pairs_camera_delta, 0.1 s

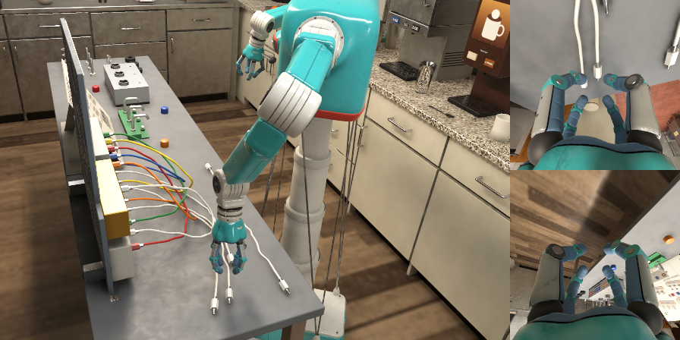R -27 -376 1825, -25 74 62, -96 -12 -25, 38, tips 0 -25 123, 26 0 123, 0 26 123, -26 0 123. L -66 233 1138, -5 95 30, 68 -19 71, 37, tips 0 25 123, 25 0 123, 0 -25 123, -26 0 123. Base. Camera 881, 6 -85 -52

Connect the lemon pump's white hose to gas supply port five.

R: position x=+0 y=+0 z=+0 grip=-1 thumb thumb_x=+0 thumb_y=+0 thumb_z=+0 index index_x=+0 index_y=+0 index_z=+0 middle middle_x=+0 middle_y=+0 middle_z=+0 ring ring_x=+0 ring_y=+0 ring_z=+0 | L: position x=+7 y=+11 z=-3 rotation rx=+0.1 ry=-1.4 rz=-0.8 thumb thumb_x=+0 thumb_y=+0 thumb_z=+0 index index_x=+1 index_y=+0 index_z=+0 middle middle_x=+0 middle_y=+0 middle_z=+0 ring ring_x=-1 ring_y=+0 ring_z=+0 | base forward=+0 left=+0 turn_left=+0.0
